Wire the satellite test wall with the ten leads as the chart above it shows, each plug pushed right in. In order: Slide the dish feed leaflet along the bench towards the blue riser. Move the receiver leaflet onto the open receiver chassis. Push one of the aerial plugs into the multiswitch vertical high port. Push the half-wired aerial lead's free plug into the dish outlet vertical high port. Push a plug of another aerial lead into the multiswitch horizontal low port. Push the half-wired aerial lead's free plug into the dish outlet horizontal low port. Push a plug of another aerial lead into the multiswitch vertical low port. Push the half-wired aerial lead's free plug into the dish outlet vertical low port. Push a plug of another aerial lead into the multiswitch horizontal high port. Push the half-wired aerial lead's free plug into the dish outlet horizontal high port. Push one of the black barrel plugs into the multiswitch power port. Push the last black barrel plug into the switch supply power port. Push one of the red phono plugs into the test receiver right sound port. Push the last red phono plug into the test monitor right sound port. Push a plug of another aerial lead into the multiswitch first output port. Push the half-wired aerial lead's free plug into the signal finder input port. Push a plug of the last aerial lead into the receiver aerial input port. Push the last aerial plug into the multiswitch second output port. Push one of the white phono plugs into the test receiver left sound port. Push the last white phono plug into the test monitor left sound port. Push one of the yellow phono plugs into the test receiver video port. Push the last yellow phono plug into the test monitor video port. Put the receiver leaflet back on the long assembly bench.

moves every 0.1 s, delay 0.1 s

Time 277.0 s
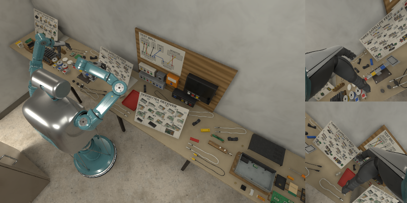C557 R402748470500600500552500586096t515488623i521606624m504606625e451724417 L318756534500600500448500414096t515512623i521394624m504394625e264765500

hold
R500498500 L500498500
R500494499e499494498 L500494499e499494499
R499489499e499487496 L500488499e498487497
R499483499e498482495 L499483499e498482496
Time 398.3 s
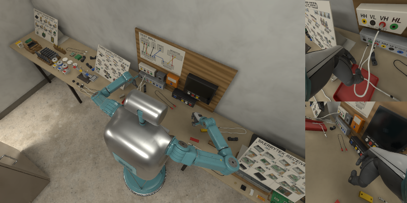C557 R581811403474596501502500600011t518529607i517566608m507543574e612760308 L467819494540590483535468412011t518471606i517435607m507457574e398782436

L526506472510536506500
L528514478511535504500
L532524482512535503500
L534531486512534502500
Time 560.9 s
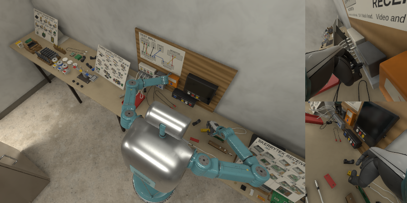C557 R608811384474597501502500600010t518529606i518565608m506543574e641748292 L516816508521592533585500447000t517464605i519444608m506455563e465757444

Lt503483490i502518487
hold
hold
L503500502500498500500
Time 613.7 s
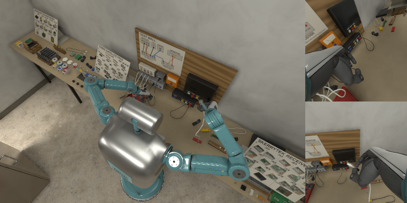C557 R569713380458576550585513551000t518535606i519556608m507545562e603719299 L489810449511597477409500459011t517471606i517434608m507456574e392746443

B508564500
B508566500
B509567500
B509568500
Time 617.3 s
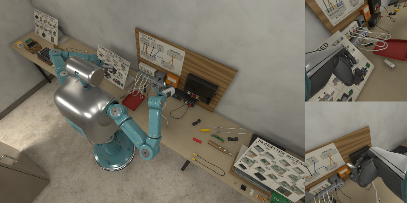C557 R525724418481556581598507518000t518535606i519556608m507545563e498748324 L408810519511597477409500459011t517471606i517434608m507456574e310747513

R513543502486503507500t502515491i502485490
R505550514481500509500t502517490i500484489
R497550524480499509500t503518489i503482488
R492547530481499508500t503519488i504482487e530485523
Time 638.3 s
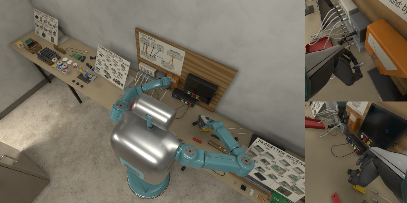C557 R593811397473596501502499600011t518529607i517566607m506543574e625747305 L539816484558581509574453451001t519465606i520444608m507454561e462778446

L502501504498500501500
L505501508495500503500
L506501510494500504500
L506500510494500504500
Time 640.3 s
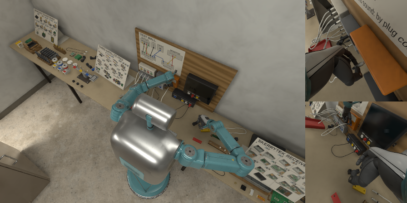C557 R593811397473596501502499600011t518529607i517566607m506543574e625747305 L542816491552585500576453455001t518465606i520444608m507454562e472772447

Lt502487493i501512492
Lt503486492i502514491
Lt503484491i502516490
L502498502t503482490i502518488
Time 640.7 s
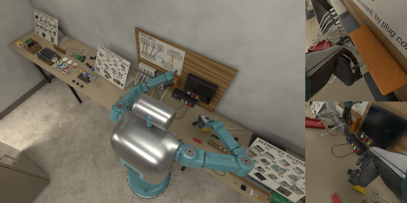C557 R593811397473596501502499600011t518529607i517566607m506543574e625747305 L543816491552585501576454454000t518464606i520444608m507455563e472772447

Li503517488
hold
L501499502t504483489
L502499503
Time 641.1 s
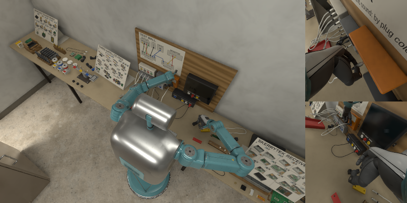C557 R593811397473596501502499600011t518529607i517566607m506543574e625747305 L543816491552585501576454454000t517464606i519444608m507455563e473772447

L504498504500499499500
L504498505
L505497506
L505497507
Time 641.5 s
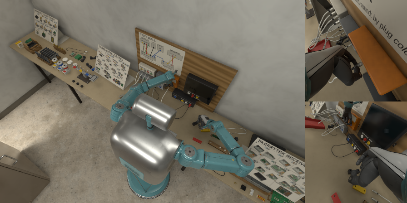C557 R593811397473596501502499600011t518529607i517566607m506543574e625747305 L543816492553585501576453455000t517464605i519444608m507455563e473771447

L505496507
hold
hold
L503497503
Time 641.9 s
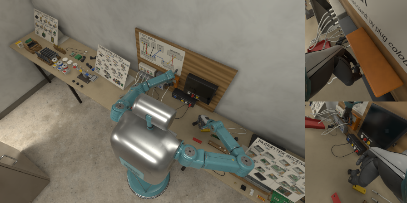C557 R593811397473596501502499600011t518529607i517566607m506543574e625747305 L544815493553585501576453455000t517463605i519444608m507455563e474771447

L503498503
hold
hold
L504498503
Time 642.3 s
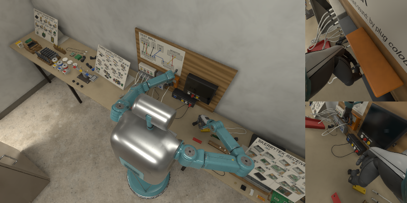C557 R593811397473596501502499600011t518529607i517566607m506543574e625747305 L544815493553585501576453455000t517464605i519444608m507455563e474771447

L504498504
hold
L504498505
hold
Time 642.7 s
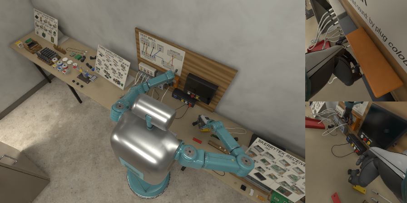C557 R593811397473596501502499600011t518529607i517566607m506543574e625747305 L544816493553585501576453455000t517463605i519444608m507455563e475771447

L504498504
L502498502
L500498501t504487493i503514491
L499499499t501495498i501505497
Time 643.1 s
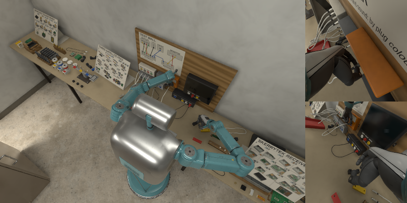C557 R593811397473596501502499600011t518529607i517566607m506543574e625747305 L544816493553585501576453455000t517464605i519444608m507455563e474771447

L498499498t500501500i500499500e496498502
hold
L498498498t499502500i500498500
L495496497t500503500i500498500
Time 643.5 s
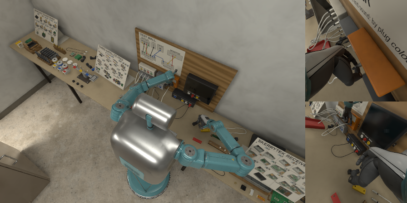C557 R593811397473596501502499600011t518529607i517566607m506543574e625746305 L543815493553585501576453455001t518465606i518442608m507455563e473770447

L492492495500501500500t499506501i499493499m500500502
L486488488500502500500t500505500m500501506
L479486480500504500500m500502507
L474487470500508501500m500501507
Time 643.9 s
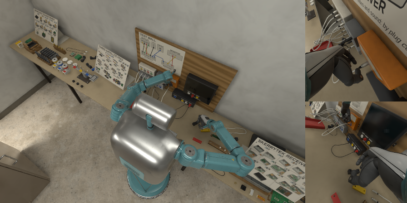C557 R593811397473596501502499600011t518529607i517566607m506543574e625747305 L539811488553585500575453453010t517470606i518436608m507456566e468771448

L471488464500511501500m499500506
L472490464500516502500e463503502
L476493469501521503500e464493505
L482498477503527504500m500500501e468487506
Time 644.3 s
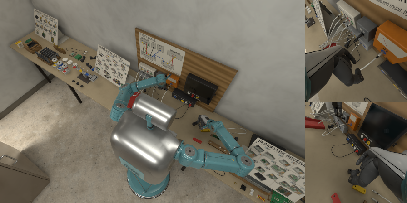C557 R593811397473596501502499600011t518529607i517566607m506543574e625747305 L527806474551586492565455439010t517471606i518435608m506457573e453775449

L486501484505531504500e472488504
L489502488506534505500
L490502489507535504500
L490502489507536502500
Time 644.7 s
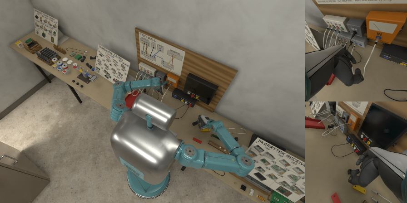C557 R593811397473596501502499600011t518529607i517566607m506543574e625747305 L521807466538590478532465412010t517471606i518435608m506457574e440770451

L490503489508536501500
L490503490508535500500
L491503490508535500500
L491502489508535498500
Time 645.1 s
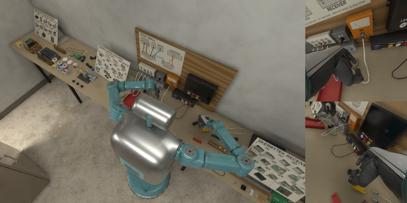C557 R593811397473596501502499600011t518529607i517566607m506543574e625747305 L516808461523594473483477404010t517471606i518435608m506457574e429767449

L491502489508535497500
L490503489507535496500
L491503489506535495500
L491503489506534494500
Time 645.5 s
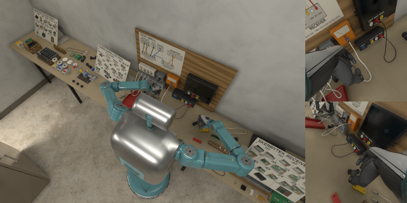C557 R593811397473596501502499600011t518529607i517566607m506543574e625747305 L511809457513596475436489424010t517471606i518435608m506457574e417764446

L492502491505531494500
L494502493503523495500
L496501496501515496500
L498501498500508498500
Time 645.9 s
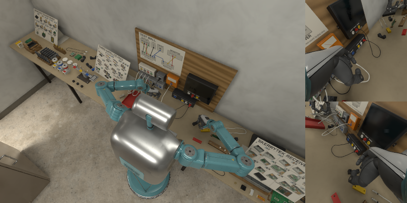C557 R593811397473596501502499600011t518529607i517566607m506543574e625747305 L508810453511597476411499455010t517471606i518435608m506457574e410760443

hold
hold
hold
B500495500
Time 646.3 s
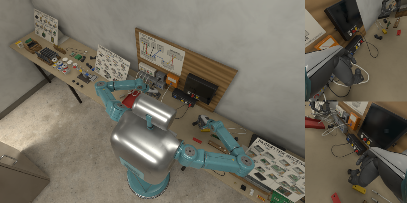C557 R593811397473596501502499600011t518529607i517566607m506543574e625747305 L508810453511596476409500459010t517471606i518435608m506457574e409760442

B499483500
B499468500
B499457500
B498454500
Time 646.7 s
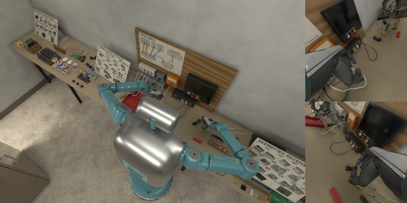C557 R601811392474596501502499600011t518529607i517566607m506543574e631747301 L516810447511596476409500459010t517471606i518435608m506457574e415760438

B498459500
L498500500 B499472500
B500489500
hold
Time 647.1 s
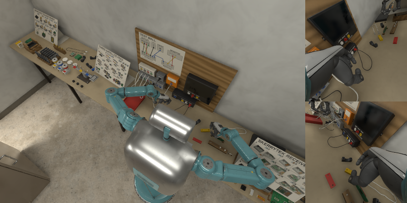C557 R615811382473596501502499600011t518529607i517566607m506543574e646747290 L530810437511596476409500459010t517471606i518435608m506457574e430760428

hold
hold
hold
hold
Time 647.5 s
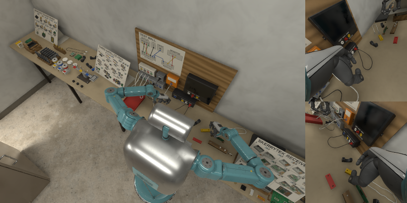C557 R613811383473596501502499600011t518529607i517566607m506543574e646747291 L528810438511596476409500459010t517471606i518435608m506457574e429760428

hold
R507505505500501500500
R518511509500502501500
R531520517500504502500
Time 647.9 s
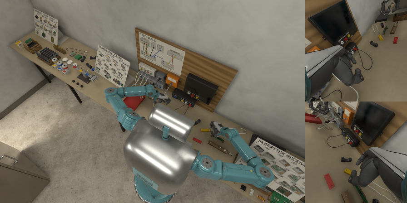C557 R617813385473596501503500600011t518529607i517566607m506543574e646747292 L528810438511596476409500459010t517471606i518435608m506457574e430760428

R541527524500506502500
R547532527500507502500
R550533528500507502500
R552534529501507502500
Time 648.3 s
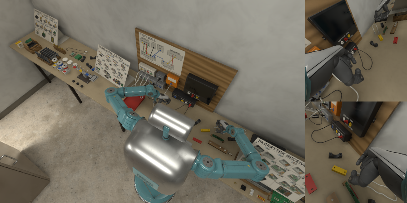C557 R636826396469595503512500599011t518529607i517566607m506543574e646754303 L529810438511596476409500459010t517471606i518435608m506457574e430760428

R552534529501507501500
R545534526500507501500
R535533521500506501500
R522527512
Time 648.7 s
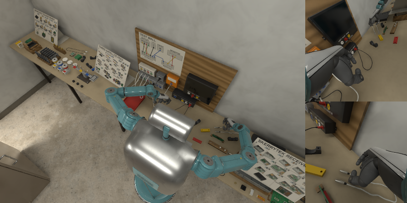C557 R653838406466594506520501598011t518529607i517566607m506543574e641764316 L529810438511596476409500459010t517471606i518435608m506457574e430760428

R511519505501502499500
R504509502
R501503501
hold
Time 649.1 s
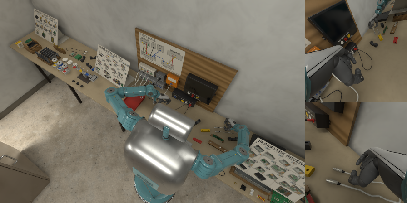C557 R657845408467594508523500597011t518529607i517566607m506543574e636771326 L529810438511596476409500459010t517471606i518435608m506457574e430760428

hold
hold
hold
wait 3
R493504501
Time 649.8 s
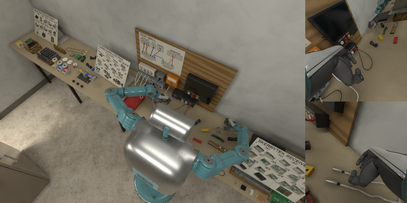C557 R657845409467594508523500597011t518529607i517566607m506543574e636771326 L529810438511596476409500459010t517471606i518435608m506457574e430760428

R486510502500499501500
R480516502
R477520502500499500500e497506501
R483519502e495507504
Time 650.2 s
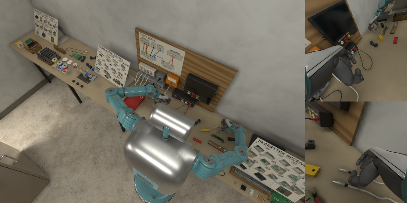C557 R651850409466594508522500598011t518529607i517566607m506543574e635773325 L529810438511596476409500459010t517471606i518435608m506457574e430760428

R492516503e492509508
R499512506e490509513
R501507509
R502504510
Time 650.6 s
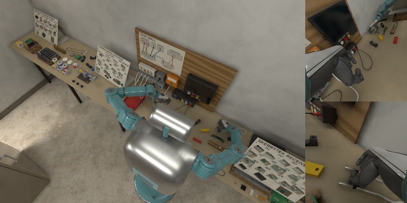C557 R648856411466594507521500598011t518529607i517566607m506543574e632777328 L529810438511596476409500459010t517471606i518435608m506457574e430760428

R502503510t500502499i500498500
R501502506t500504500i501495501
R501502502
Rt500503500i501495500
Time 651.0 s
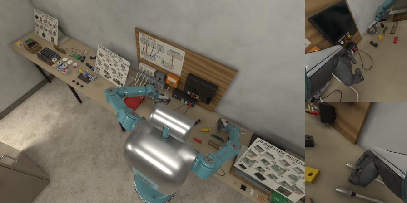C557 R648857414466594508521500598007t518531606i518563608m506543574e627778335 L528810438511596476409500459010t517471606i518435608m506457574e430760428

R500502500i500495500
Rt499502500i500495500
Rt499502500i500495500
Rt499500500i500497500
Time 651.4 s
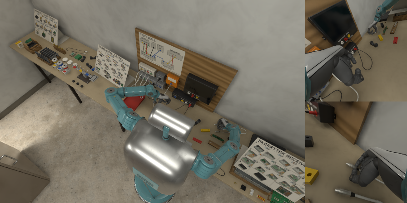C557 R649857415466594508521500598002t518534606i518558608m506543574e627778336 L528810438511596476409500459010t517471606i518435608m506457574e430760428

Rt500505497i501494496m500500498
Rt502513493i503488492m500500497
Rt503518489i504484488m500500497
Ri503485490m500500497
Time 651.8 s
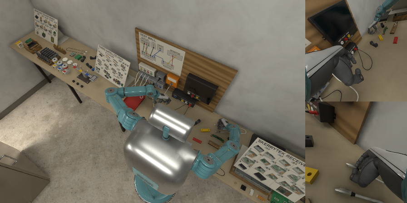C557 R648857415466594508521500598000t518535605i519556607m506543572e627778336 L529810438511596476409500459010t517471606i518435608m506457574e430760428

R500498500t502517491i503485491m500500497
R500495500t501512494i502488494m500500497
R500487500t500508497i501491496m500500497
R500479500500502501500t501507497i501492496m500500497
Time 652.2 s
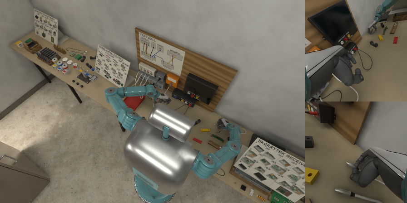C557 R648855415467594507521500598000t518536606i520556608m506543568e629777333 L529810438511596476409500459010t517471606i518435608m506457574e430760428

R499466500500507501500m500500497
R498454499501511503500m500500497
R496444498503514506500t501509495i501491495m500500497e528455471
R495438498506517509500t501508496i501492496m500501498
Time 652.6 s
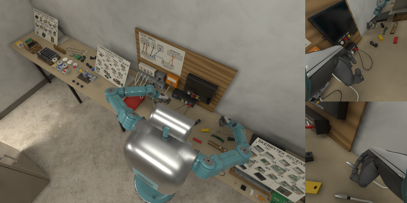C557 R648840415465593512533500594000t518535606i520556608m506544565e638768325 L529810438511596476409500459010t517471606i518435608m506457574e430760428

R494436498511516511500i501491495
R494436500514514513500t502511494i502490494m500501499
R494436501513510513500t502513493i501488492e507474474
R493435502511507512500t502515492i500486491
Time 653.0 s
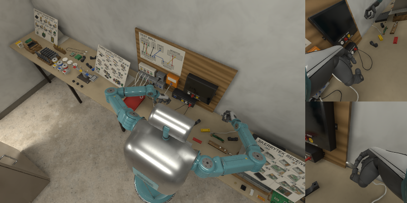C557 R646812415457583536554492584000t518535606i524555608m506545563e646751312 L529810438511596476409500459010t517471606i518435608m506457574e430760428

R493435503505502511500t503516490i498485490
R493436503500498510500t504518489i501483489
R493436503498495509500t504516490i502485490
R493435503497494509500t503517490e499480504
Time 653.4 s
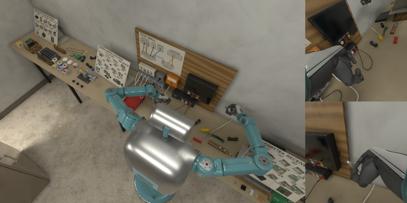C557 R642780416444572540556496583000t518536606i519554607m506545563e647740305 L529810438511596476409500459010t517471606i518435608m506457574e430760428

R494435503499492509500e499480510
R496435503502491509500t502512493i502489493m500501499
R497436502504490509500t501508496i501493496
R497435501506490509500t501507496
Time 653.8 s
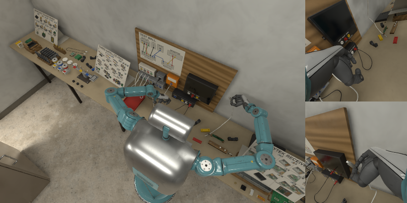C557 R640751417430563533545502589000t519536606i519555608m506546562e646733309 L529810438511596476409500459010t517471606i518435608m506457574e430760428

R495436498505492507500
R494437495503496505500t500508496i502492496m500500501e495477509
R492440492501501503500
R490447488500505501500
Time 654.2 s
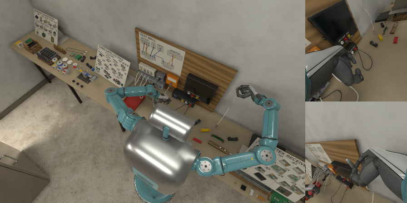C557 R637727416423556531538500592000t519537605i521553607m506546562e645728313 L529810438511596476409500459010t517471606i518435608m506457574e430760428

R488461481500509499500
R488476475500513499500t501511494i499490494
R488487471499516499500t501513493i499489493
R487493469498517499500t501515492i500487491
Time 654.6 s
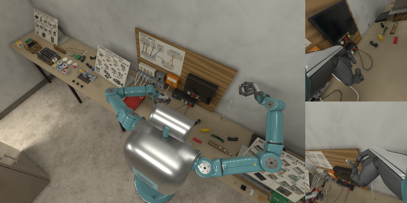C557 R633712407430557543552500585000t518537606i520553607m506546563e644720304 L529810438511596476409500459010t517471606i518435608m506457574e430760428

R486496468498518499500t502517490i503485489e495495461
R486496468498518499500t503518489i504483488
R486496468498518499500t503519488i504482487
R487496469497518499500
